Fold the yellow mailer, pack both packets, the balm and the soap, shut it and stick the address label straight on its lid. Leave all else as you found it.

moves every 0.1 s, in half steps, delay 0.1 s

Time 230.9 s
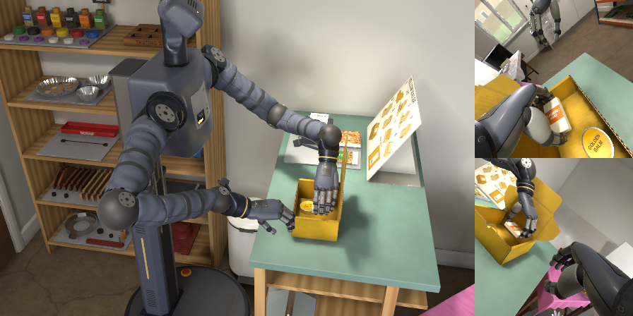C533 R525738537541591506590458514030t515524624i521569625m504569625r487570621l473571609e429675480 L560754582499600499519501598070t514495624i521410626m504409625r487410622l473412609e530720673

L500568502
L500554502
L500530500
hold
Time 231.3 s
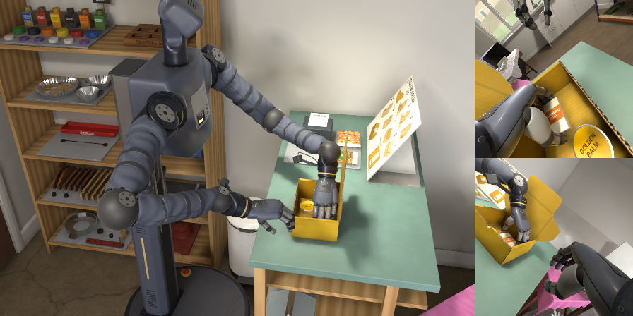C533 R525738538541591506590458514030t515524624i521569625m504569625r487570621l473571609e429675480 L560768582499600499519501598070t514495624i521410626m504409625r487410622l473412609e527724672

L500500502
hold
Lt501489500i500506500m500503500
L500500500t500496500i500502500m500501500r500501500
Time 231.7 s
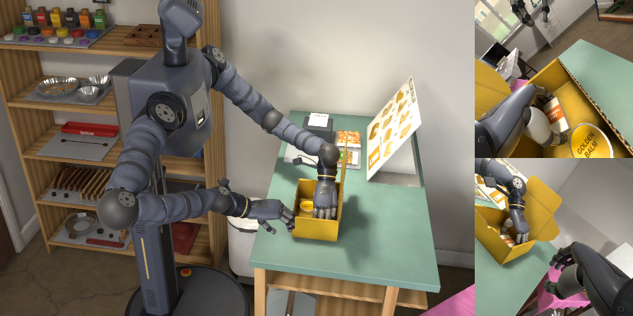C533 R525738538542591506590458514030t515524624i521569625m504569625r487570621l473571609e429675479 L560769582499600499519501598071t514495624i521410625m504409625r487410622l473412609e526725672

Lt500501500i500499500m500499500r500499500l500499500
Lt500502500i500498500m500498500r500497500
Lt500503500i500497500m500496500r500496500
Lt500504500i500496500m500495500r500495500l500496499
Lt500506500i500496500m500495500r500496500l500491497
Lt500504500i500497500m500496500
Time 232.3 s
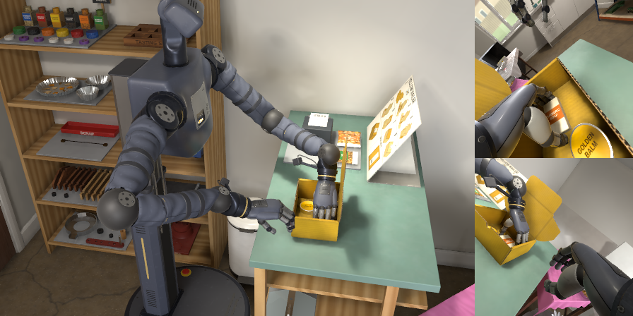C533 R525738538542591506590458514030t515524624i521569625m504569625r487570621l473571609e429675479 L560769582499600499519501598078t514499624i521407625m504406625r487406622l473410609e526725672

Lm500497500
Lt501500500
Ll499498499
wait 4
L500498498m500499499
hold
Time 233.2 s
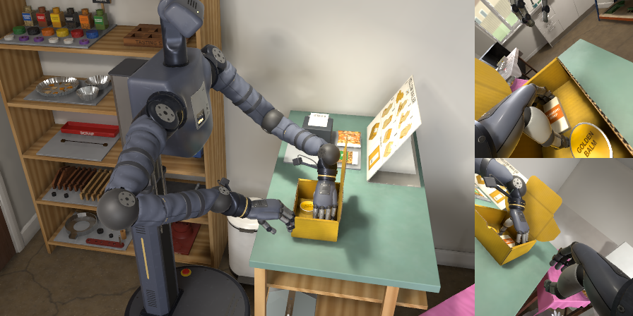C533 R525738538542591506590458514030t515524624i521569625m504569625r487570621l473571609e429675479 L560769582499600499519501598085t515503624i521404625m504402626r487403622l473405607e526725672

hold
Lm501500500
hold
L498492500t500504500i500496500m501496500r500495500l499495498
L496456502t500509499i500494500m500490500r500490500l499491495
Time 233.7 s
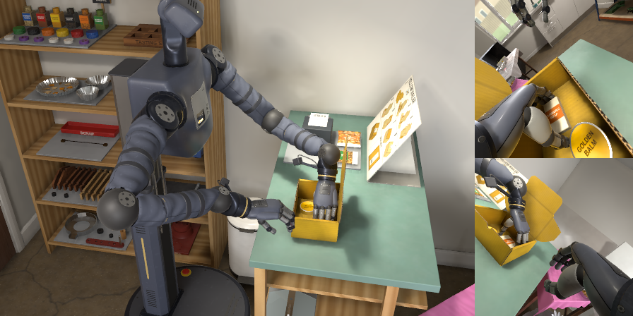C533 R525738538542591506590458514030t515524624i521569625m504569625r487570621l473571609e429675479 L560769582499600499519501598085t515503624i521403625m505402625r487403622l473405607e526725672

L494414502i500494499m500489500l500493496
L494396506i500495499m499492500l500494497
L493402518m499496500
L498432552m499501500
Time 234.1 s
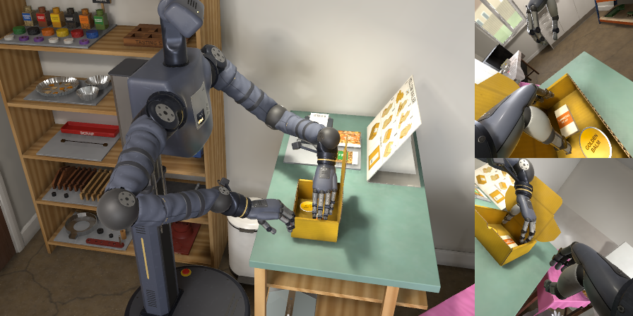C533 R525738538542591506590458514030t515524624i521569625m504569625r487570621l473571609e429675479 L559751583500600499519501598096t515512623i521398625m504391625r487394622l473398604e530721674

L502466586m500503500
L505488604
L505494608
L507496606m500501500
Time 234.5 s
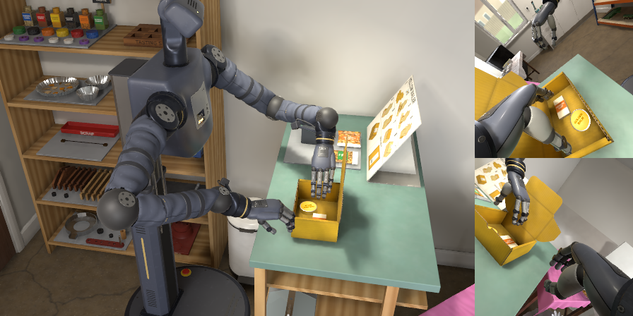C533 R525738538542591507590458514030t515524624i521569625m504569625r487570621l473571609e429675479 L559744601500600499519501598096t515512623i521395625m504393625r487393622l472396603e530718688

L507496606
L505496606
L507494606
L513494605
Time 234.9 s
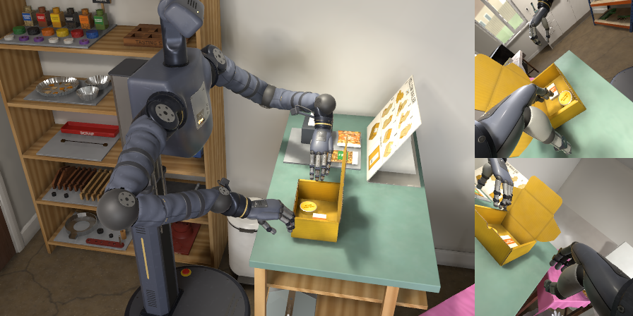C533 R525738537542591507590458514030t515524624i521569625m504569625r487570621l473571609e429675479 L561743624500600498519502598096t515512623i521395625m504394625r487393622l472396603e523715706

L523496603
L536496598
L548496592
L556496589500498500500
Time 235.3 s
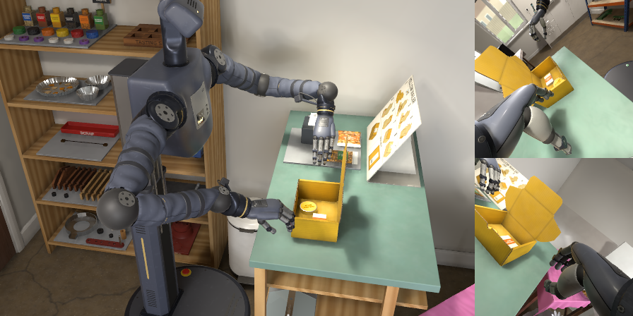C533 R525738538542591506590458514030t515524624i521569625m504569625r487570621l473571609e429675479 L567742646500600498519502598096t515512623i521395625m504394625r487393622l472396603e517709720

L560496587
L562496587
L562494587502498500500
L562496587
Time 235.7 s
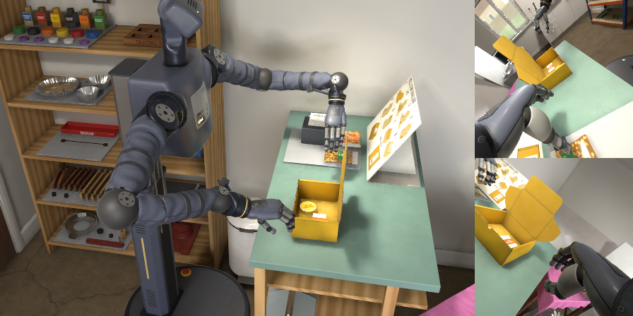C533 R525738538542591506590458514030t515524624i521569625m504569625r487570621l473571609e429675479 L580741666500600498518502598096t515512623i521395625m504394625r487393622l472396603e518704723

L560500581
L545526560
L526550537
L511540517
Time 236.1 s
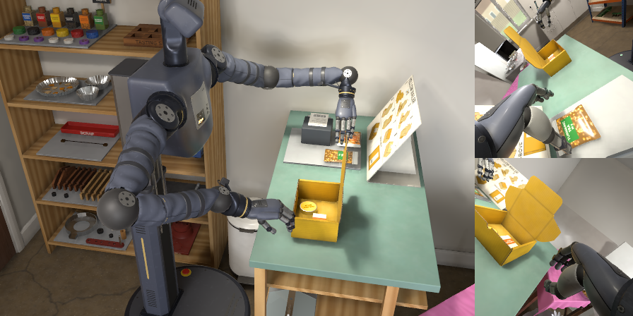C533 R525738538542591506590458514030t515524624i521569625m504569625r487570621l473571609e429675479 L591744681499600498518502598096t515512623i521395625m504394625r487393622l472396603e523701720

hold
L500500500
hold
L500504500
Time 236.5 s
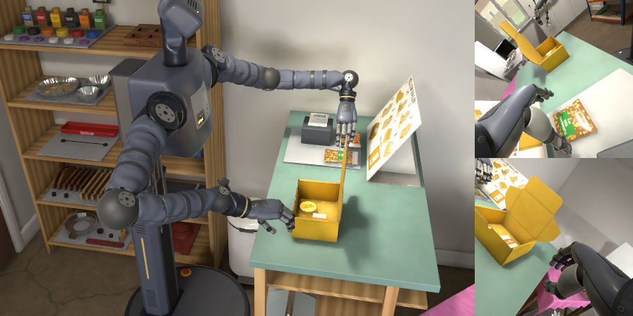C533 R525738538542591506590458514030t515524624i521569625m504569625r487570621l473571609e429675480 L592748682500600499518501598096t515512623i521395625m504394625r487393622l472396603e524702719

L502530498500504500500
L504558498500506500500
L504574498500504500500
L502576500
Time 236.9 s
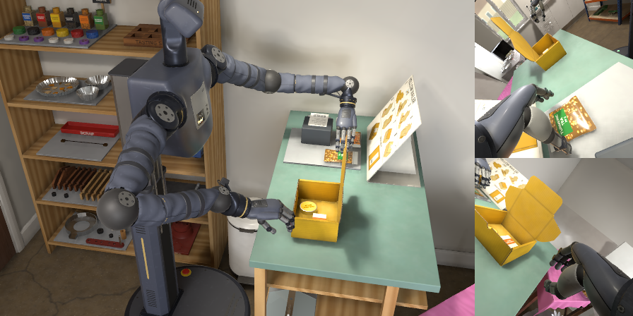C533 R525738538542591506590458514030t515524624i521569625m504569625r487570621l473571609e429675479 L593756682499600499520502598096t515512623i521395625m504394625r487393622l472396603e525704716

L498566500
L498548500
L500526500
hold
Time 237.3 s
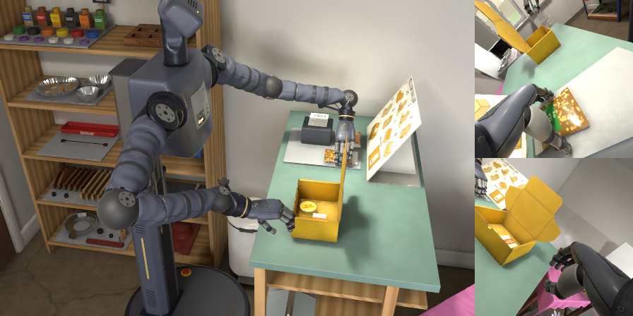C533 R525738538542591506590458514030t515524624i521569625m504569625r487570621l473571609e429675479 L593769682499600498520502598096t515512623i521395625m504394625r487393622l472396603e525708712

hold
hold
Lt500496501i500504501m500505501r500504500l500503502
Lt500489502i500511501m500512501r500512500l500508504
Lt500489501l500508504
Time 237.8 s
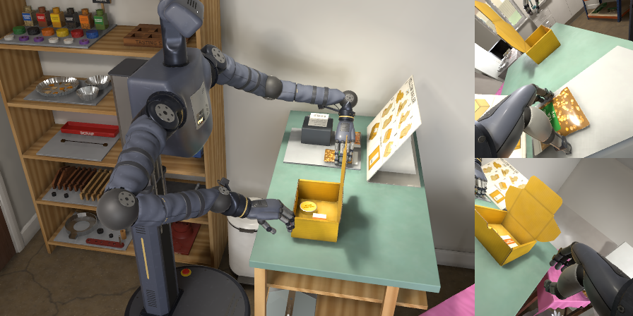C533 R525738538542591506590458514030t515524624i521569625m504569625r487570621l473571609e429675480 L593769682500600498521502598096t515512623i521396625m504394625r487394622l472397603e526708711

Lt500496501i500505500m500505501r500503499l500502501
Lt500492502i500497500m500497500
Lt500485503i500500501m500497500
Lt500482503i499505502m500499500r501501501
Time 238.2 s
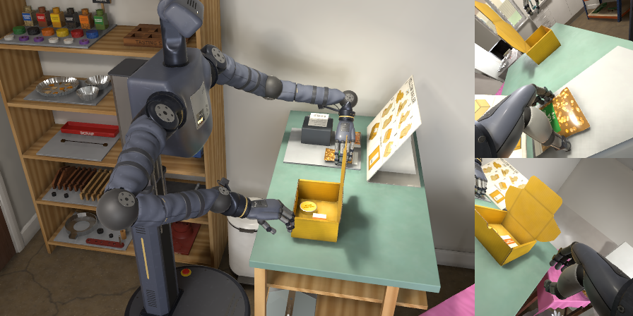C533 R525738538542591506590458514030t515524624i521569625m504569625r487570621l473571609e429675479 L593768682500600498521502598093t515507624i521399625m504399625r487401621l472402606e526708711

Lt500485502i499508502m500501500r501503501
Lt500485502i499510503m500504501r501505501l500501501
Li500510502r500504501
hold
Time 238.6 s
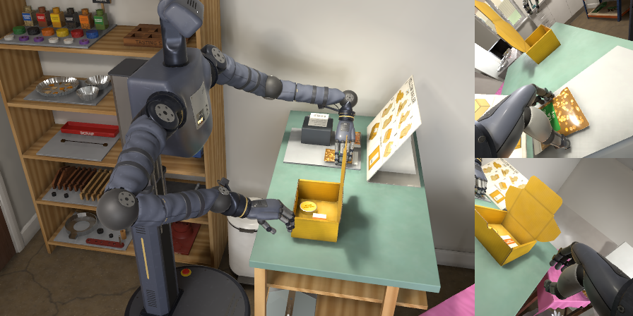C533 R525738538542591506590458514030t515524624i521569625m504569625r487570621l473571609e429675480 L593768682500600498521502598091t515505625i521399626m504399625r488401622l472402606e526708711

L500502500
L500492500
L500476500
L500442500
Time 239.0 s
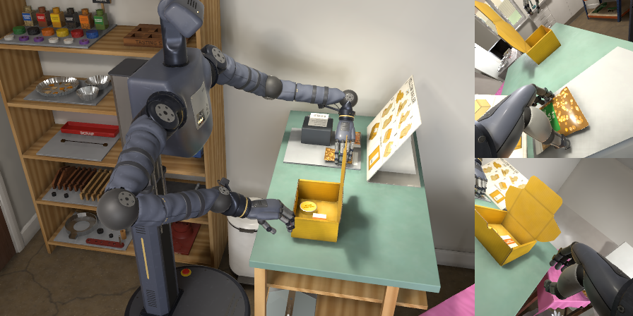C533 R525738538541591506590458514030t515524624i521569625m504569625r487570621l473571609e429675480 L593767682500600499521502598091t515505625i521400626m504399626r487402622l473404607e525708712

L500414500r500500499e499470530
L498402500
L494406496
L481420475m500503500r500502500
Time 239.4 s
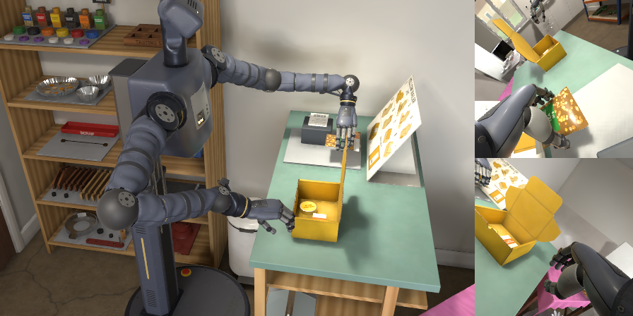C533 R525738538541591506590458514030t515524624i521569625m504569625r487570621l473571609e428675480 L593752682500600499521501598091t515505625i521400626m504399626r487403622l473404607e525703717

L464438452
L445470433500498502500
L435496421
L434510417498498500500
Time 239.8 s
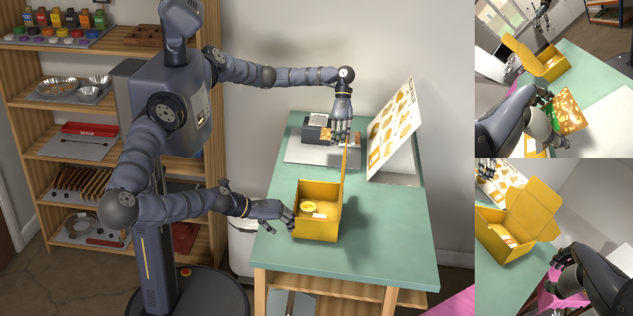C533 R525738538541591506590458514030t515524624i521569625m504569625r487570621l473571609e428675480 L584739670500600499520501598091t515505625i521400626m504399626r487404621l473404607e522702722

L434512417498496500500
L434510417
L436510417500498500500
L440510413500498500500
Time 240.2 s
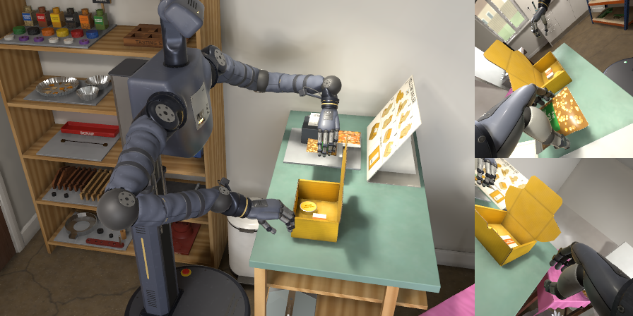C533 R525738538541591506590458514030t515524624i521569625m504569625r487570621l473571609e428675479 L569741652500600499518501598091t515505625i521399626m504399626r487404621l473404607e516706723

L448510408
L462508400498498502500t502486502i500510503r500500501
L477506397
L485504395
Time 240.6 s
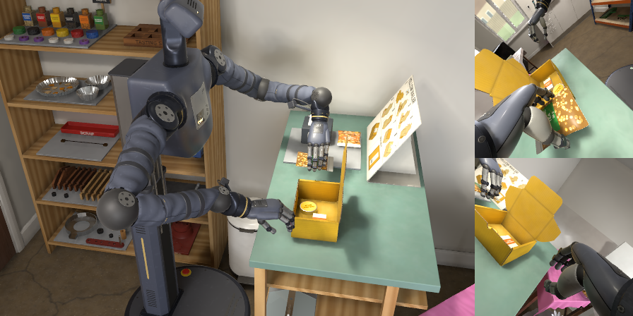C533 R525738538542591506590458514030t515524624i521569625m504569625r487570621l473571609e428675479 L559743632499600499516501599091t515505625i521399626m504399626r487404622l473404607e518713717

L491504393
L495504394
L497506398
L498510406500498498500
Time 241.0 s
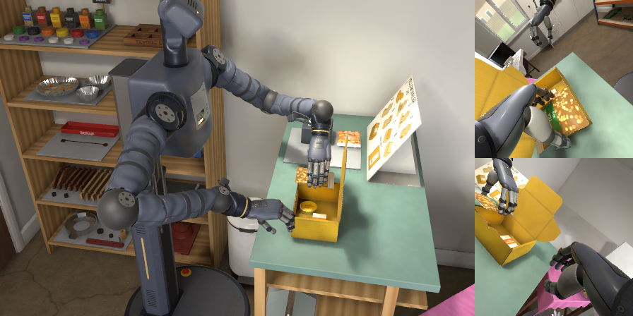C533 R525738538541591506590458514030t515524624i521569625m504569625r487570621l473571609e429675479 L557744609499600499516501599091t516505625i521399626m504399626r487404622l473404607e525718700

L502516418t499486501i499511502
L507528434
L508540448498500500500
L505556470
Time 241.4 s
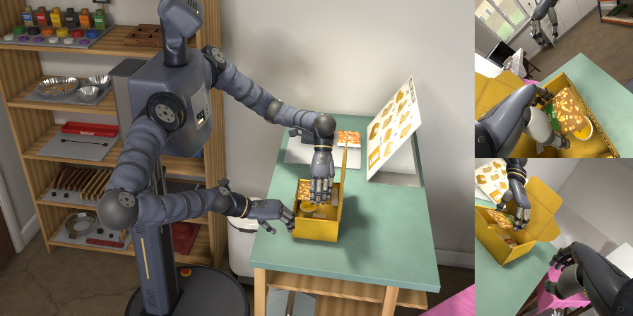C533 R525738537542591506590458514030t515524624i521569625m504569625r487570621l473571609e428675479 L558749592499600499515501599091t515505624i521400626m504399626r487404622l473404607e529721684

L500570492
L498566502
L500554502
L500532500
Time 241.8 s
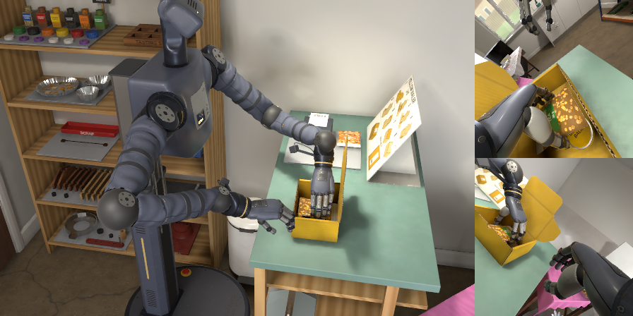C533 R525738538542591506590458514030t515524624i521569625m504569625r487570621l473571609e428675479 L558763590499600499515501599091t515505624i521400626m504399626r487404622l473404607e526724681

hold
hold
hold
Lt501493501i500505501m500501500l500499500
Lt499500500i499500500m500501500l500499500
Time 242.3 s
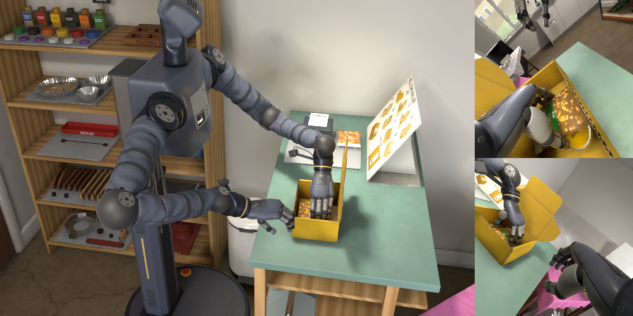C533 R525738538542591506590458514030t515524624i521569625m504569625r487570621l473571609e428675479 L558765590500600498515502599091t515505624i521400626m504399626r487404622l473404607e525726681

Lt500501500i500498500m500498500r500498500
Lt500503500i500497499m500497500r500497500l500498499
Lt500503500i500497499m500496500r500496500l500496498
Lt500506499r500495500l499492496
Lt500506498i500495498m500498500r500493500
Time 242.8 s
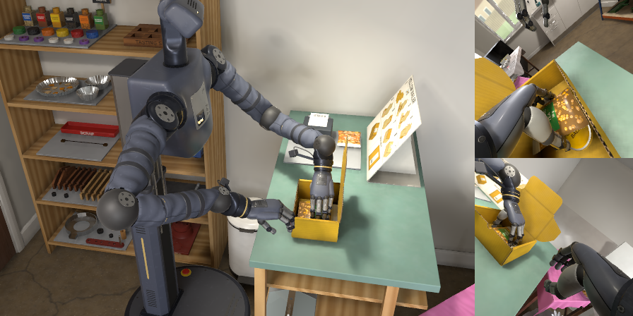C533 R525738538542591506590458514030t515524624i521569625m504569625r487570621l473571609e428675480 L558766590500600498515502599096t515508624i521399626m504396626r487401622l473403606e525726681

Li500496499l499494497
Lt501503499m500499500r500496499
Lt501500500m500499500
Lt500498501
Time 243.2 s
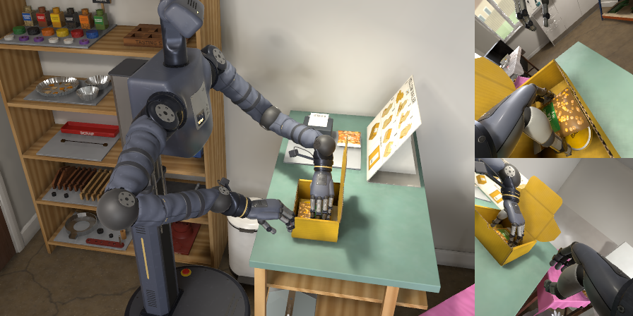C533 R525738538542591506590458514030t515524624i521569625m504569625r487570621l473571609e428675479 L558766590499600498515502599096t515514622i521395625m504394626r487394622l472396602e525726681

hold
hold
Lm500499499
hold
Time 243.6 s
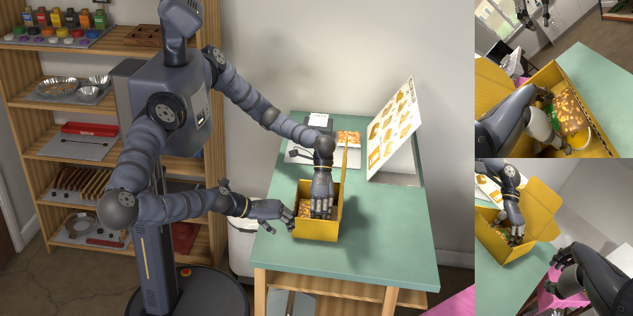C533 R525738538542591506590458514030t515524624i521569625m504569625r487570621l473571609e428675479 L558766590499600499515502599096t515512623i521394624m504393625r487393621l472395602e525726681

hold
L498454500
L496412504m500501501
L497402522
L498420544
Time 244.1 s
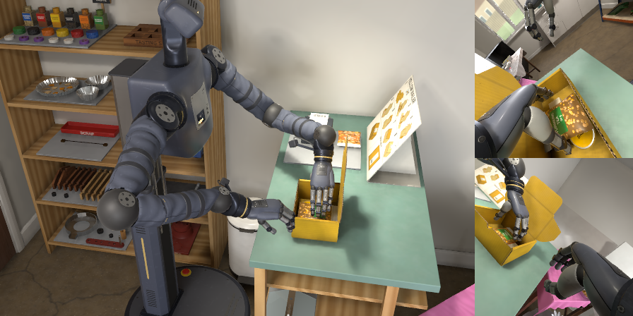C533 R525738537542591506590458514030t515524624i521569625m504569625r487570621l473571609e428675479 L558754591500600498515502599096t515512623i521394624m504393625r487393621l472395602e527723681

L499452574
L502480598
L503494608
L503496608
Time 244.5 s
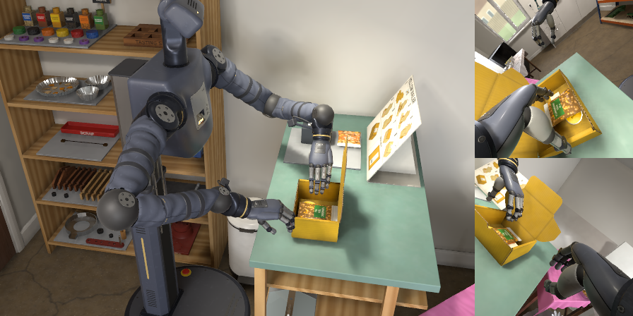C533 R525738538542591507590458514030t515524624i521569625m504569625r487570621l473571609e428675480 L558745608500600498515502599096t515512623i521394624m504394626r487393621l472395602e527719694

L503494608
L503494606500498500500
L511496605500492500500
L521496603502484502500
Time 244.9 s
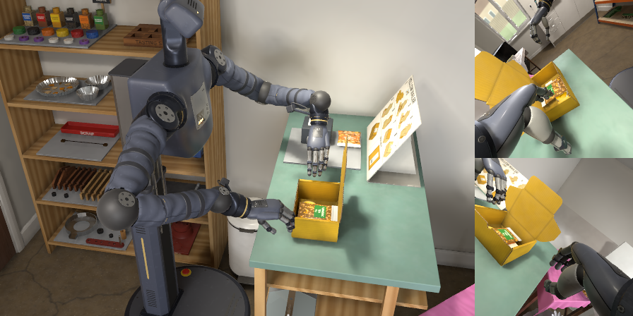C533 R525738537542591507590458514030t515524624i521569625m504569625r487570621l473571609e428675480 L559743631500600498514502599096t515512623i521394624m504394626r487393621l472395602e519714713

L532496596502474502500
L538496584500466500500
L541498572500462500500
L541498566502462500500
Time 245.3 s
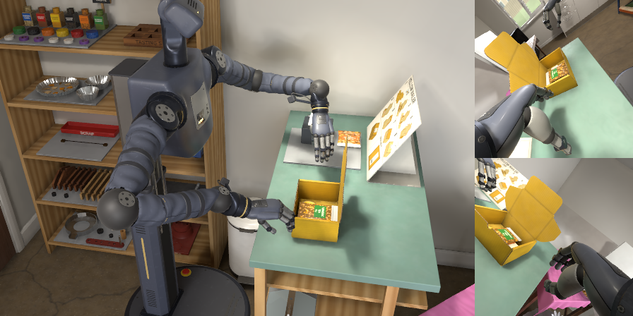C533 R525738538542591506590458514030t515524624i521569625m504569625r487570621l473571609e428675480 L566742651500600498493502600096t515512623i521394624m504394626r487393621l472395602e511707727

L541498564502464500500
L541498564500464500500
L539498562500464500500
L539498562500464500500
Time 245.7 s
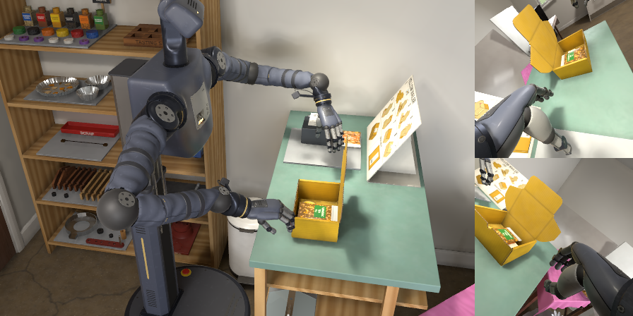C533 R525738538542591506590458514030t515524624i521569625m504569625r487570621l473571609e428675479 L574742663500600498469502595096t515512623i521394624m504394626r487393621l472395602e506702733

L541498562500462498500
L541498564502462498500
L539496564502464500500
L539498564500464500500
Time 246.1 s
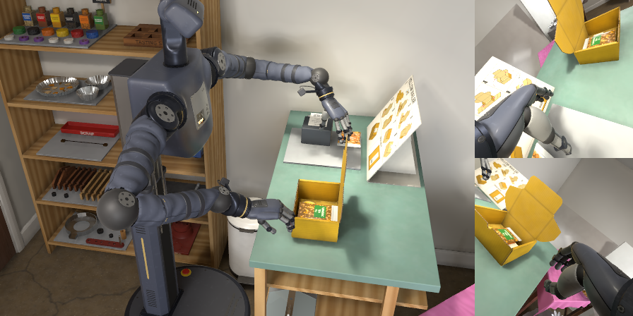C533 R525738538542591506590458514030t515524624i521569625m504569625r487570621l473571609e428675480 L584741678501600499441502581096t515512623i521394624m504394626r487393621l472395602e503698737

L541498562500464500500e496482510
L541498562500464500500
L541496564502462500500
L539498562502462500500
